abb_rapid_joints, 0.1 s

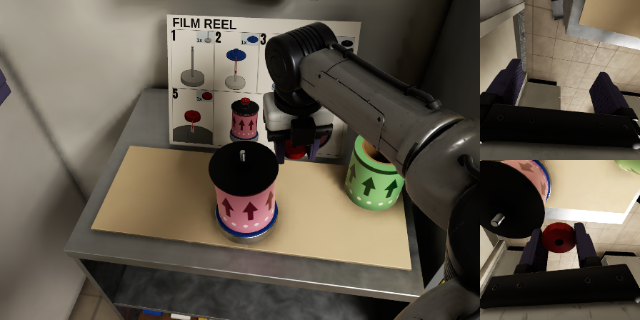R joints 112 45 -114 86 106 -84 -158, 586 -310 1135, 0 0 -100, 26 -97 0, 39. L joints 117 35 -100 91 113 -96 56, 536 172 1257, 0 0 -100, 0 -100 0, 94. Torso joints 381. Base. Camera 148 -312 1607, 64 14 -75, 15 -99 -5
T_ROB_R: MoveAbsJ [112.5,45.2,-114.0,86.2,105.9,-83.7,-158.2], vmax, fine, tool0;
T_ROB_R: g_MoveTo 38.9;
T_ROB_L: MoveAbsJ [117.5,34.8,-99.6,91.2,112.6,-95.9,55.8], vmax, fine, tool0;
T_ROB_L: g_MoveTo 94.0;
Set_torso [380.8];
Set_base [0.0,0.0,0.0];

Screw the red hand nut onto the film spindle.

T_ROB_R: MoveAbsJ [112.8,40.1,-113.7,87.3,107.9,-82.4,-157.6], vmax, fine, tool0;
T_ROB_R: g_MoveTo 29.0;
Set_base [0.0,-0.2,0.0];
